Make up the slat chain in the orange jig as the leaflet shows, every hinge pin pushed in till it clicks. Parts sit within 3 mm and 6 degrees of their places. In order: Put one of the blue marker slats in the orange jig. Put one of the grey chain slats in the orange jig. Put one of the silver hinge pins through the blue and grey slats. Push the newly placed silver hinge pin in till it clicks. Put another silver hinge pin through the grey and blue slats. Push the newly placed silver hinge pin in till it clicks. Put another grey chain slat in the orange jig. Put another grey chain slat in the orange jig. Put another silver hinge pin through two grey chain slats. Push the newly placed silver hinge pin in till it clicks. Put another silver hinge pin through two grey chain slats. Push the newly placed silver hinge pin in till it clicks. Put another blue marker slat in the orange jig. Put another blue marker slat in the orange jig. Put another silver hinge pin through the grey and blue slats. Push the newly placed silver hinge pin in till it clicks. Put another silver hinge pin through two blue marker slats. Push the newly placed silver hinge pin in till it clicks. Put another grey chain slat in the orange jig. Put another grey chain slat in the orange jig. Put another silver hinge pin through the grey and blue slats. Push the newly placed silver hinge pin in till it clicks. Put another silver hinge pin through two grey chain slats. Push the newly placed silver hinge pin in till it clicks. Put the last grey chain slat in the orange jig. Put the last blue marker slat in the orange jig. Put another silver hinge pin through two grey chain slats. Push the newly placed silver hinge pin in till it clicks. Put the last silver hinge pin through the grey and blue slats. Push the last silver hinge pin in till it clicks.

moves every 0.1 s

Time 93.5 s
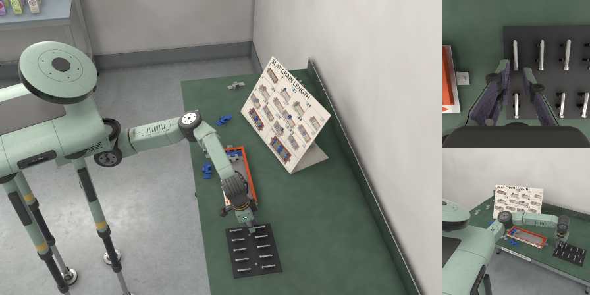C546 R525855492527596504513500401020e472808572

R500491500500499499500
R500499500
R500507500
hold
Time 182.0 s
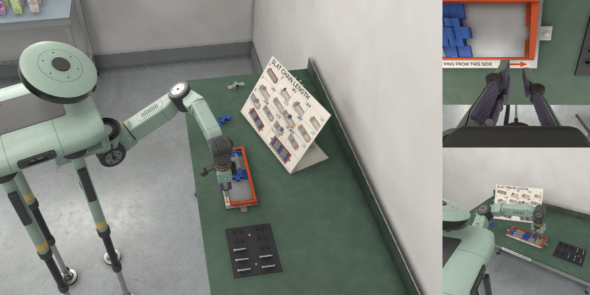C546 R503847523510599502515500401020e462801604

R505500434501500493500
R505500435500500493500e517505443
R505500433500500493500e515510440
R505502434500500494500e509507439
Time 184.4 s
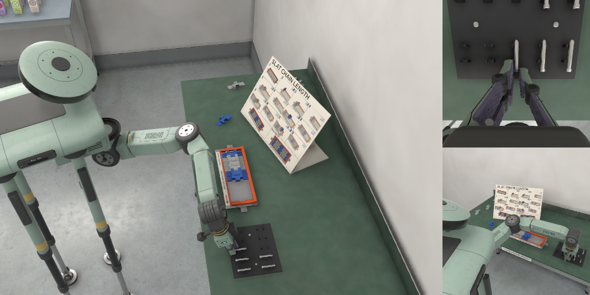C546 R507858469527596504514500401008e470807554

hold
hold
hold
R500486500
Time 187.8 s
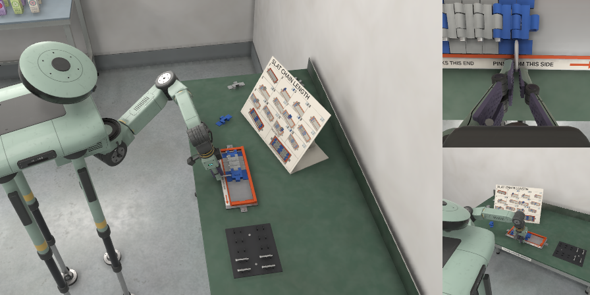C546 R495857553528596504516500401008e445809634

R505500501
R505500501
R505500501
R506500501
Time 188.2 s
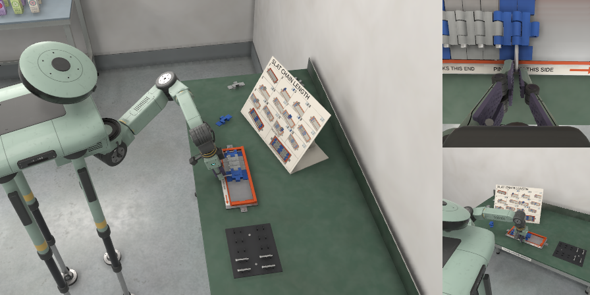C546 R497857553528596504516500401008e445810633

R506500500
R505500500
R505500501
R505500501
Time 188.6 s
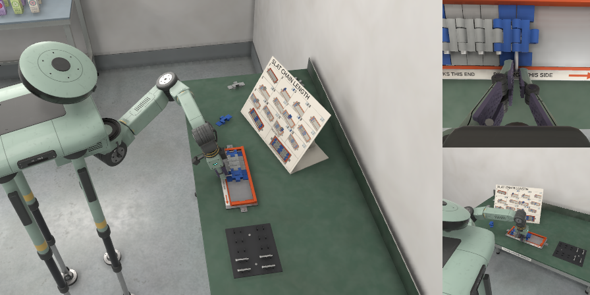C546 R499857554527596504516500401008e446810633

hold
hold
R501500501
hold
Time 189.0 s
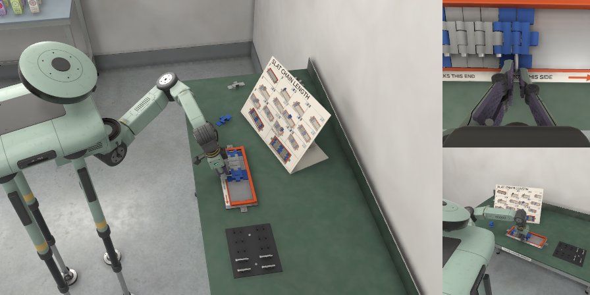C546 R500857554527596504516500401008e446810633

hold
R501500500500500500510
R501500500500500500506
hold
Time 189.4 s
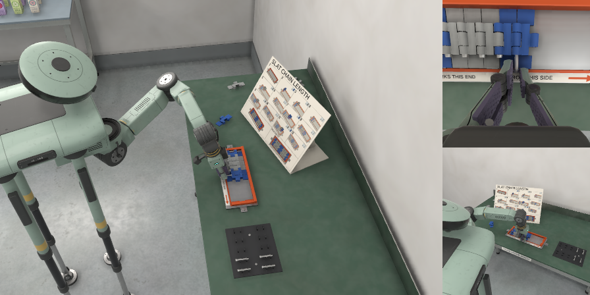C546 R501857554527596504516500401012e446810633

hold
R498500500500500501500
R489500498499500508500
R482500496498501515500
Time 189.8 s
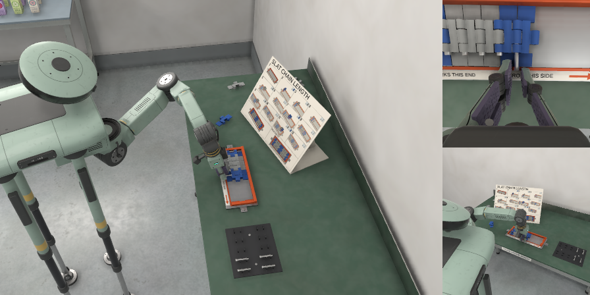C546 R499857554523597503516500401014e447810632

R489499492497501518500
R500498489497501517500
R507498492499501511500
R510500498500500504500
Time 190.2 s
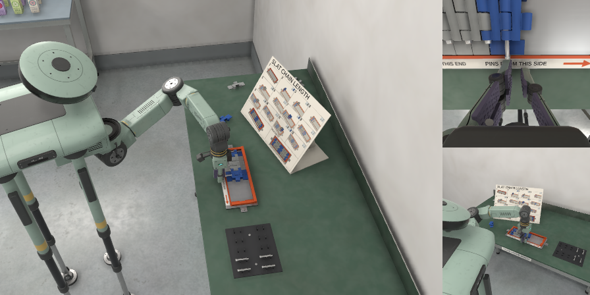C546 R497857550501600500514500401014e452812627

R513500502
R516500503
R516500503
R514501503500500499500
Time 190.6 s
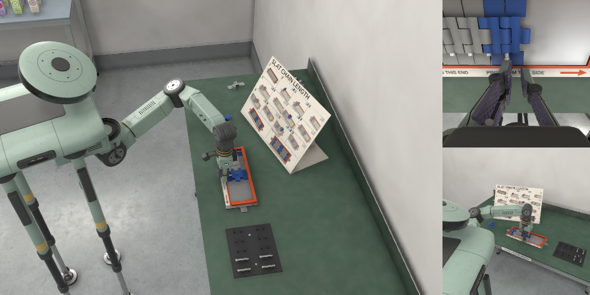C546 R501856551499600500515500401014e454812625

hold
R506501502
hold
hold
R500499500
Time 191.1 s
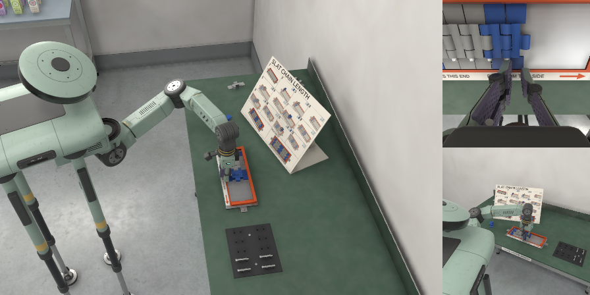C546 R503856551498600500514500401014e455812625

R496494500500499498500
R493483506500497499500
R491475515500493499540
R487480530500485499540
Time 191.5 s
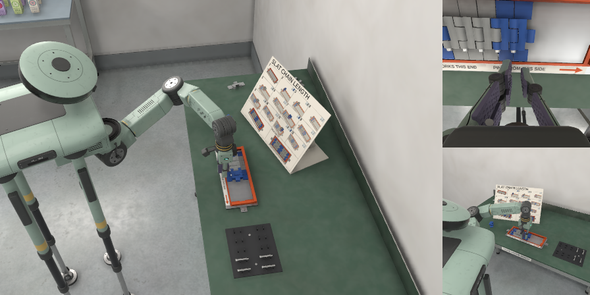C546 R500850554500600500520500402014e451809627

R482489545500478500540
R478496555500473501539
R476499559500470500500
R475500559500470500500
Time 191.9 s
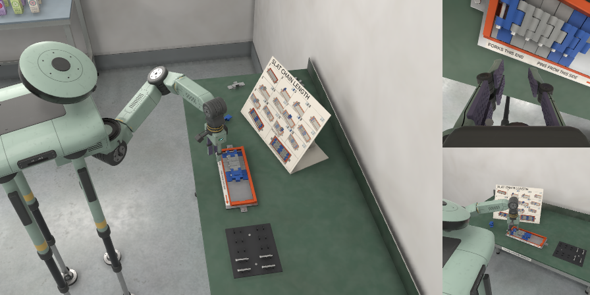C546 R492847575501600500554499416042e434808642

R475500560500470501500
R475500560500470501500
R475500561501469501500
R475499560501470501500
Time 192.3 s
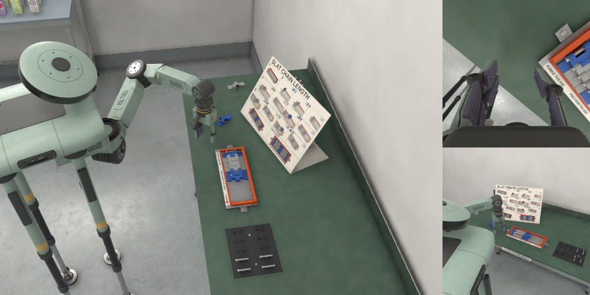C546 R481847601501600499586499448057e410809653

R475500560500470501500
R475500560500470501500
R476500560501470500500
R475500561501469500500
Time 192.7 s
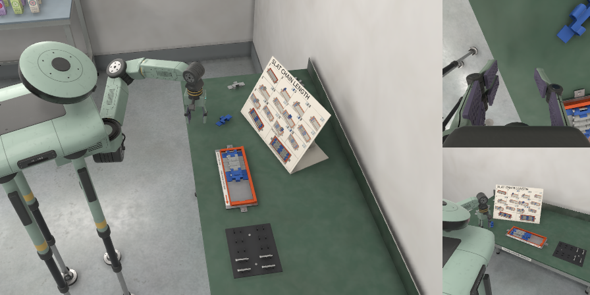C546 R470847627500600499600500491057e388810657

R476500559501470501500
R478500556501472501500
R480500549501476500500
R485500536501482500500
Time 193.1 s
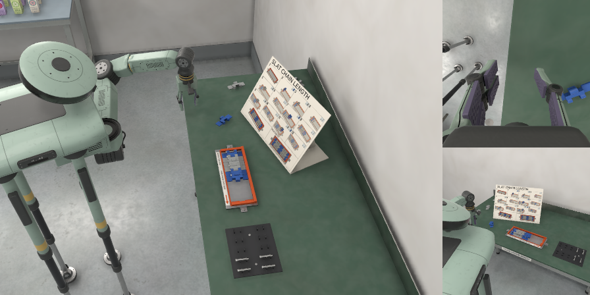C546 R461847651500600500595500532056e374811656

R491499522500489500500
R496499510
hold
R501500499501500500500
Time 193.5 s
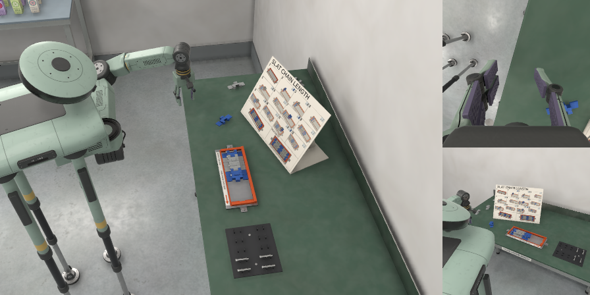C546 R458847657500600499591500541056e371811655

hold
hold
R500500500
B507501500
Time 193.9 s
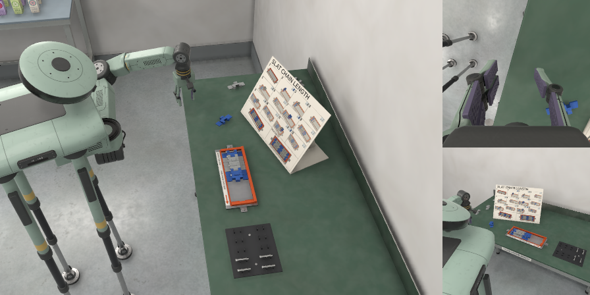C546 R458847657500600500591500542057e371810655

B518502500
B532503499
B543504499
B553505499
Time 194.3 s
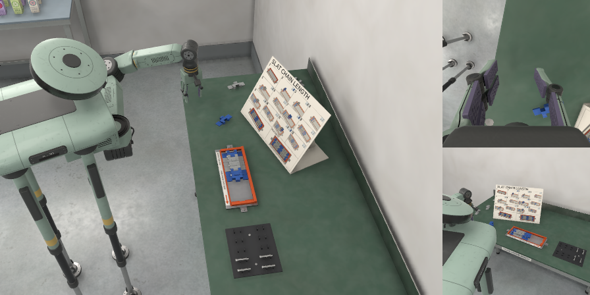C546 R468846663501600500591499541057e382810662

B559505499
B562506498
B563506498
B562506499
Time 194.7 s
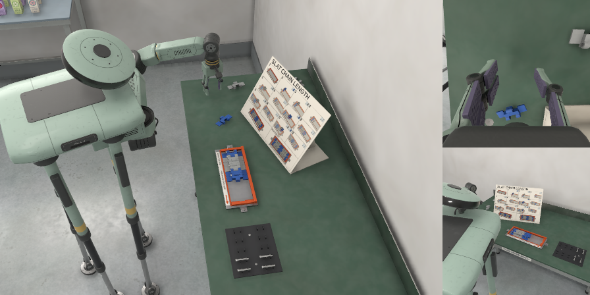C546 R492847676500600500591500541057e405810675

B558505499
B550505499
B539504499
B528502499
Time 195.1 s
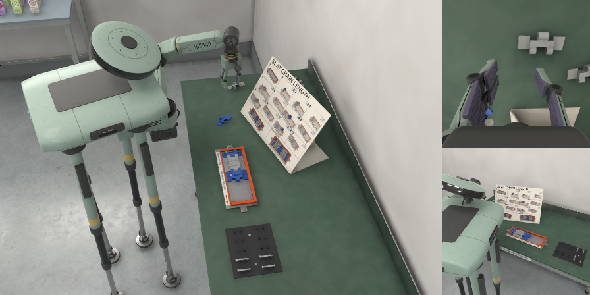C546 R510847687500600500591500541057e424810687

B516501499
hold
hold
hold
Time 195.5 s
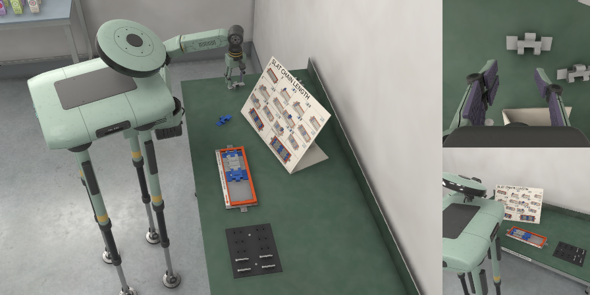C546 R514847689500600500591500541057e428810689

hold
hold
hold
R502504510e500494498
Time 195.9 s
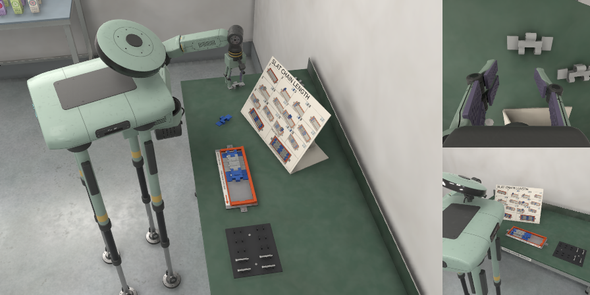C546 R515847689500600500591500541057e428810689

R505508521e501490497
R505513527e503496499
R505514524
R503510515
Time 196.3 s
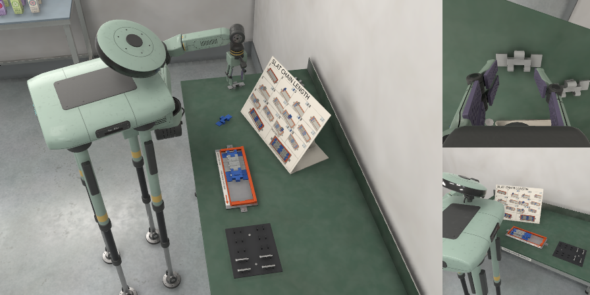C546 R517852699500600499591500541057e429809688

hold
hold
hold
R499507501500501500500
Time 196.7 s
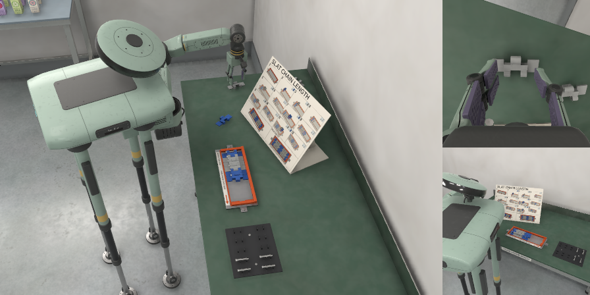C546 R517852700500600500591500540057e429810689

R499514502500502500494
R499516502
R500512501
R499506500
